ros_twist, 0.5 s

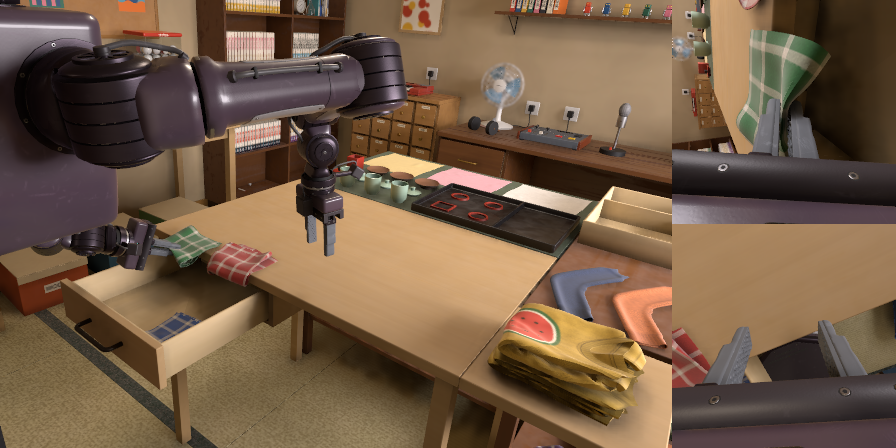R 534 -150 892, 8 -3 -100, -34 -94 0, 59. L 438 228 781, 90 -15 -41, -41 0 -91, 7. Base. Camera -202 -709 1332, 75 53 -39, 60 -80 6

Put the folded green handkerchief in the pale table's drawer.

right_twist: {linear: {x: 0.000, y: 0.000, z: 0.000}, angular: {x: 0.00, y: 0.00, z: 0.00}}
right_gripper: {position: 0.060}
left_twist: {linear: {x: -0.030, y: 0.000, z: -0.031}, angular: {x: -0.01, y: 0.19, z: 0.01}}
left_gripper: {position: 0.002}
cmd_vel: {linear: {x: 0.000, y: 0.000}, angular: {z: 0.000}}
